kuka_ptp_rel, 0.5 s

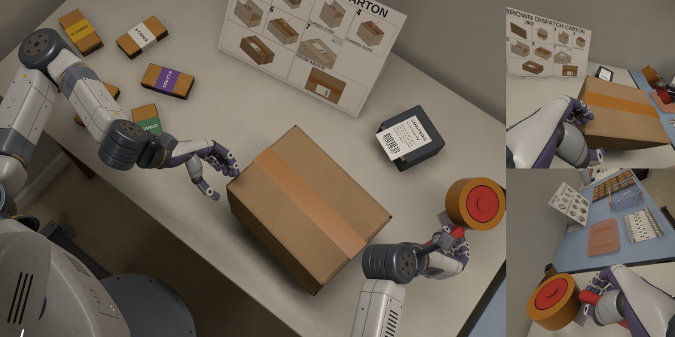R joints 105 54 -107 88 -128 62 -20, 735 -377 227, 80 29 -52, 10 -92 -37, 17, tips 14 37 124, 21 70 125, 4 68 124, -12 64 120, -28 67 109. L joints 82 40 -66 135 58 -79 134, 450 -8 261, 7 -80 -60, -92 -28 27, 52, tips 15 -13 124, 21 -80 125, 4 -81 125, -12 -83 122, -27 -84 109. Torso joints 626. Base. Camera 273 -303 1317, 22 25 -94, 76 -65 0

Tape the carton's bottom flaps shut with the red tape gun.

R: PTP_REL {A1 -6.01, A2 1.47, A3 -3.91, A4 -5.02, A5 -9.17, A6 -14.19, A7 -8.46}
R: GRIP(2.3)
R: SET_thumb({thumb_x 1.8, thumb_y 0.7, thumb_z 0.2})
L: PTP_REL {A1 -11.75, A2 9.17, A3 6.11, A4 -9.59, A5 13.90, A6 14.07, A7 3.38}
L: GRIP(55.0)
SET_torso({t1 -2.1})
